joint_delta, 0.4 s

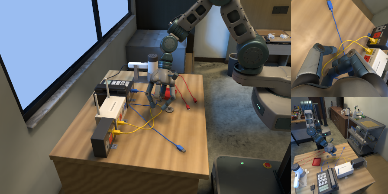R joints 1 7 26 120 -34 27 22, 589 120 83, 11 48 -87, 98 -22 1, 25, tips 0 -24 157, -16 0 127, 0 20 157, 23 0 96. Torso joints 565. Camera 493 912 638, 16 -83 -54, -99 -17 -3

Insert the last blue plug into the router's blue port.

R489457542438466578418501t500500500i496500496m500500500r501500502
